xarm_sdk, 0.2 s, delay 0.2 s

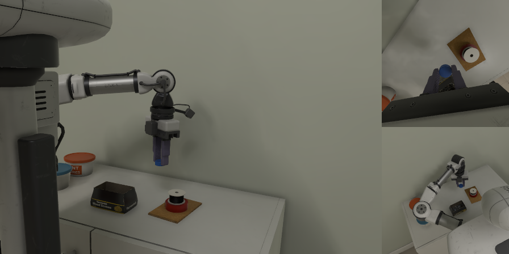R 672 -59 921, 0 0 -100, -50 -86 0, 30. Camera -158 -470 1204, 91 36 -20, 37 -93 5
arm.set_servo_cartesian([671.7, -58.7, 920.7, 179.9, 0.2, -30.1])
arm.set_gripper_position(228)

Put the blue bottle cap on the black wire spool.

arm.set_servo_cartesian([633.7, -126.7, 905.3, 179.6, 0.2, -30.2])
arm.set_gripper_position(190)
